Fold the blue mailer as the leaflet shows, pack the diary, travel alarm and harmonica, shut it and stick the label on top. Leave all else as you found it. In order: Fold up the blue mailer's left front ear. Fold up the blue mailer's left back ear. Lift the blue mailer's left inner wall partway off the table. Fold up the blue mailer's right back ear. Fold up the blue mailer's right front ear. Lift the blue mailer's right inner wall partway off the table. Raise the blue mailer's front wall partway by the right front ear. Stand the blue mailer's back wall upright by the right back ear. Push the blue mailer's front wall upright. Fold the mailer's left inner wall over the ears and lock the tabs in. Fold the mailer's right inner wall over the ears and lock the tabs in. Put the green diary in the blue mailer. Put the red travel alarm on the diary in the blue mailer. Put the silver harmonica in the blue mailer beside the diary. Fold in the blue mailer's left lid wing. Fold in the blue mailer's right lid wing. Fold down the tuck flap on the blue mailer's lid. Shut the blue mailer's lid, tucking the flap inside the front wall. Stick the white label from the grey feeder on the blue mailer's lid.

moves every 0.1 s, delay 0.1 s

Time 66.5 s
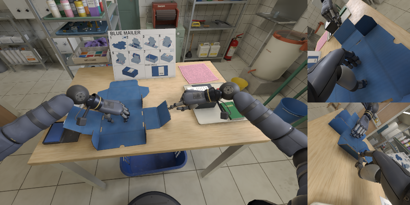C548 R534622351471593524405470502000t533578595i529613620m505540564r490537559l478538555e614594278 L454628338499600510401501486046t515484624i521422625m504422625r488422622l472420609e379586274

R513523503500502493500i499496501 Li500496501
R507524502499501495500i499494503
R501518502
R500509502i499497501
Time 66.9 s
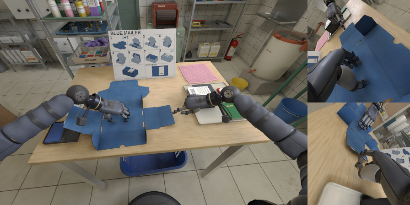C548 R540631352480595524402479504000t533578595i529613620m505540564r490537559l478538555e614594276 L454628338500600510401501486046t515483624i521422625m504422625r488422622l472420609e379586274

R500503502500500499500 Li501496501
hold
Ri500499501
R497502501500500501500i500498501 Li501496501
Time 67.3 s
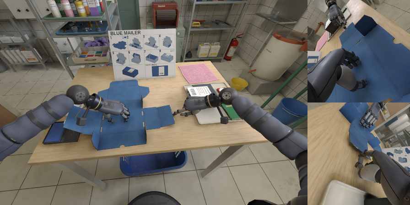C548 R540633352481595524402480504000t533578595i529611621m505540564r490537559l478538555e614594276 L454628338500600510401501486046t515484624i521422625m504422625r488422622l472420609e379586274

R491503500500500503500
R488502500500499505500
R490497501500498507500
R491491502501498509500
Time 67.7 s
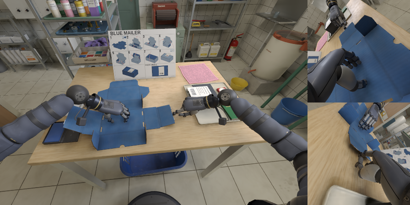C548 R537633351477594524403476503000t533578595i528608622m505540564r490537559l478538555e613596276 L454628338500600510401501486046t515484624i521423626m504422625r488422622l472420609e379586274

R489485502501498509500
R485481501501498510500i501503499
R481478501501497511500e495503503
R476476500501497510500i501504499
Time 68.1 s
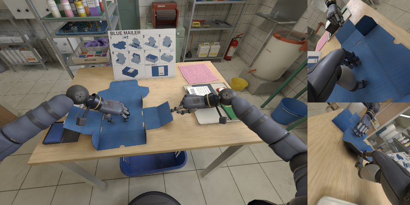C548 R532627351464590524407462500000t533578595i528607622m505540564r490537559l478538555e612598275 L454628338500600510401501486046t515484624i521423626m504422625r488422622l472420609e378586274

R472475500500498508500
R469476498500499505500i501503499 Li500496500
R468477497
R467480497500500499500
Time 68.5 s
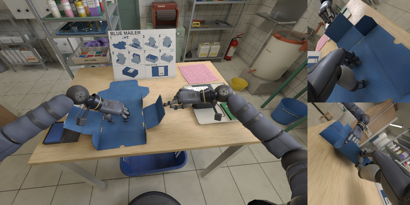C548 R521616350452584524413451497000t533578595i529609622m505540564r490537559l478538555e608600279 L454628338500600510401501486046t515484624i521423626m504422625r488422622l472420609e378586274

R465482497500501497500
R465486496499501495500
R468490497499502494500
R478487504495498493500
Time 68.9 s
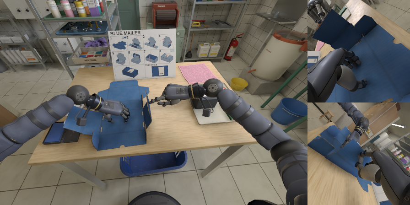C548 R507608348456586524411455498000t533578595i529610621m505540564r490537559l478538555e603598287 L454628338499600510401501486046t515484624i521422625m504422625r488422622l472420609e379586274

R495477515487490491500 Li501497501
R505472520484485489500
R505476515488486489500 Lt501498500
R498486499497491488500i499501499 Lt501498500
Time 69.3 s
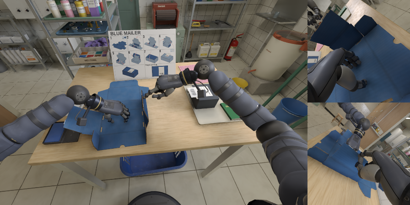C548 R503600351466594506406466493000t533578595i529611621m505540564r490537559l478538555e594590301 L454628338500600510401501486046t515484624i521423625m504422625r488422622l472420609e379586274

R489494478508496488500i499499500
R481499460517501489500
R475501449522503490500
R474502448522504491500 Lt500498500
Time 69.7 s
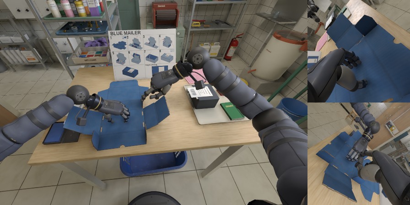C548 R500596343482598513403484484000t533578595i529611621m505540564r490537559l478538555e592584306 L454628338500600510401501486046t515484624i521422625m504422625r488422622l472420609e379586274

R476502453520503493500
R483501468514502496500
R492500486507501498500
hold
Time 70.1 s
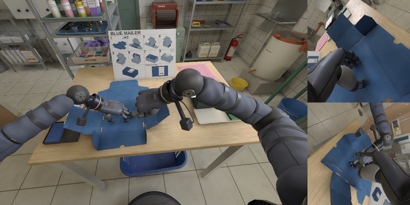C548 R491596325494591541401499486000t533578595i529610621m505540564r490537559l478538555e589584308 L454628338500600510401501486046t515483624i521422625m504422625r488422622l472420609e379586274

hold
hold
R500501502499500500500t500499502i500499501m500500501 Li500497501
Rt498485515i498498501m500498511r500498504l501499501
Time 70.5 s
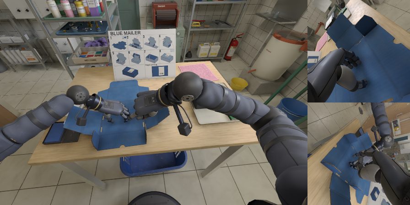C548 R490596324494590542401500487000t533578595i529610621m505540564r490537559l478538555e589583308 L454628338500600510401501486046t515484624i521422625m504422625r488422622l472420609e379586274

Rt493453531i495497503m500510541r500499528l502496514
Rt488426528i493496503m499541557r497528558l500505540
Rt486429514m499565547r497563557l495539552
Rt488452499m499556521r498564533l493569532 Li501497500
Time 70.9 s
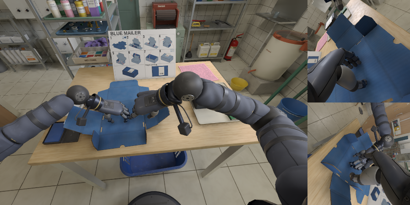C548 R490596324494591542401500487046t525523627i523608624m505561616r489546605l477534584e589583308 L454628338500600510401501486046t515484624i521423626m504422625r488422622l472420609e379586274

Rt493477495l496556509
Rm500511499r500517498l496531494
Rr500510498l499511495
Rl499506497
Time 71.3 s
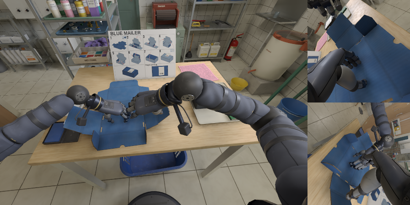C548 R490596324494591542401500487096t516489623i521604625m504605626r488602622l472600604e589583308 L454628338500600510401501486046t515484624i521422625m504422625r488422622l472420609e379586274

hold
R499504500t500514502i500492501m500492500r500491500l500495503 Li500498501
R498511495t500518502i500488501m500488500r500487500l501492505e502503498
R497517490t500516501m500488500r500487500
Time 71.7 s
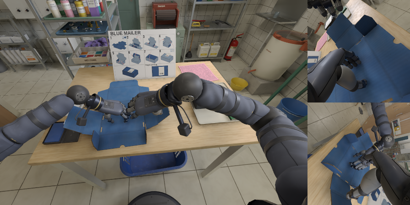C548 R490597323494591542401500487090t515495624i521598627m504602625r488602621l472602604e589584308 L454628338500600510401501486046t515484624i521422625m504422625r488422622l472420609e379586274

R498520488t500512500m500488500r500488500l500492503
R498520490t499512500i500494499m500488500r500487500l500494503
R498520493t499514500i500491499m500488500r500487500l500487502
R499520496t500512500i500491500m500488500r500488500l500483501
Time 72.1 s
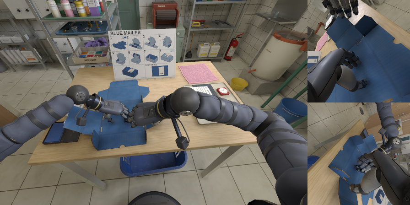C548 R489605318494591542401500487060t515513625i521588626m504586625r488585621l472592608e589587306 L454628338500600510401501486046t515484624i521423625m504422625r488422622l472420609e379586274

R500520498t500510500i500489500m500488500r500488500
R500519500t500509500i500488500m500488500r500488500l500488500
R500518501t500509500i500488500m500488500r500488500l500487500 Li501498501
R500517501t500508500i500487500m500488500r500493500 Lt501498501
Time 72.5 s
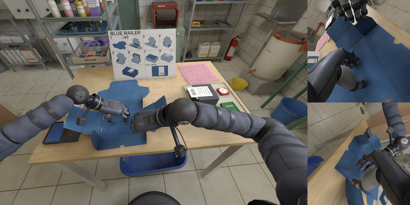C548 R489613317495591542401500487032t515525625i521574626m504571626r488570621l472573609e590592302 L454628338500600510401501486046t515484624i521423625m504422625r488422622l472420609e379586274

R500516501t500504500i500489500m500494500r500495500l500495500
R500515501t500503500i500493500m500496500r500497500l500498500 Li501498500
R500514501t500503499i500497499m500498499 Lt501498500
R499513502t500501500m500499500
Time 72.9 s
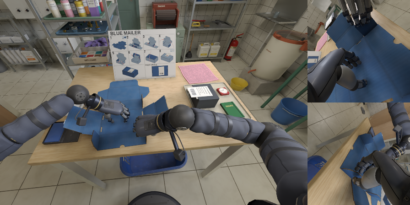C548 R489619316494591542401500487016t515531625i521562626m504562626r488563621l472565609e592595299 L454628338499600510401501486046t515484625i521423626m504422625r488422622l472420609e379586274

R499512502
R499511502
R500510502
R500507501
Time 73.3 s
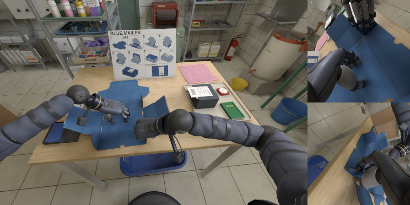C548 R489624316495591542401500487015t515532625i521562625m504562626r488562621l472564609e592597297 L454628338499600510401500486046t515484625i521422625m504422625r488422622l472420609e379586274

hold
hold
Lt501498499i500498501
hold
Rt500506500i500497501m500494500r500495500l501495500
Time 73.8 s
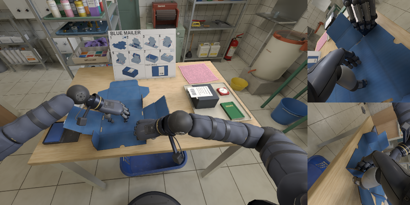C548 R489625316494591542401500487015t515532625i521562625m504562626r488562621l472564609e592598297 L454628338499600510401501486046t515484624i521423625m504422625r488422622l472420609e379586274

Li500498501
Rt500506499i500496500m500494499r500495500l500495500
Rt500506500i500493500m500494500r500495500l500495500 Lt501497500
Rt500505500m500495500r500495500l500495500
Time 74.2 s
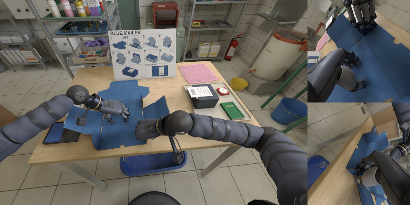C548 R489625316494591542401500487004t515538624i521558626m504556625r488557622l472559609e593598297 L454628338500600510401502487046t515484624i521423625m504422625r488422622l472420609e379586274

Rt500501500i500494500m500499500r500495500l500495500
Rt501506498i500497499m500499499r500494500l500494500
Rt501513495i499495497m500497498
Rt502519493i499492496m500495498r500498499 Lt501497501
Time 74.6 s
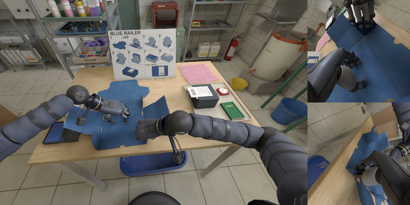C548 R489625316494591542401500487000t515539625i521554626m504554626r487551622l472552609e592598297 L454628338500600510401502487046t515484624i521423626m504422625r488422622l472420609e379586274

Rt502519492r501497498
Rt502519493m501495498r501496498
Rr501497499 Li501498500
Lt501497500
hold
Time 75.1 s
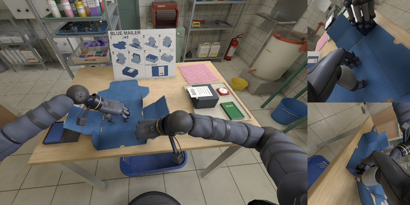C548 R489625316494591542401500486000t515540625i521554625m504553626r488551622l472550609e592598297 L454628338500600510401501486046t515484625i521423625m504422625r488422622l472420609e379586274

hold
R497499504494500499500
R496496507488500499500
R496494510484500498500
R496494511482500497500
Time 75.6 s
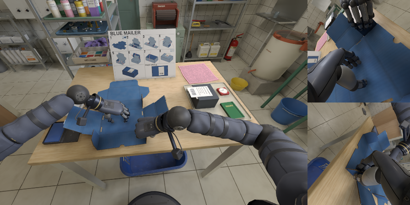C548 R489624317495594535401500486000t515540625i521553625m505553625r488551622l472550609e591596299 L454628338499600510401501486046t515484625i521422625m504422625r488422622l472420609e379586274

R497494512481500497500
R497494513480501498500
R497495514481501498500
R497495514481500498500
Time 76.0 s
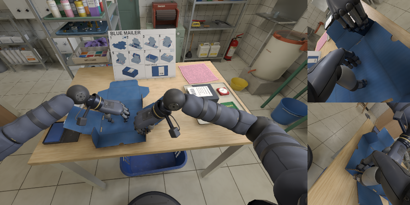C548 R488622319499600508401500486000t516539625i521553625m505553625r488551622l472550609e586592304 L454628338499599510401500486046t515483625i521422625m504422625r488422622l472420609e379586274

R497496515481500498500
R497497515481501497500 Li500499501
R497498515481501497500t500519492i500494498m500496498r500496498l500499500 Lt501498499
R497499515481501497500
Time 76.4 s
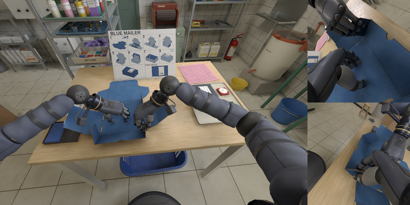C548 R488620323503598480401500486000t516539625i521553625m505553625r488551622l472550609e580591308 L454628338499599510401500486046t515484625i521422625m504422625r488422622l472420609e379586274

R497500515481501498500
R497501515481501498500
R497502516482501497500
R497502515483500497500
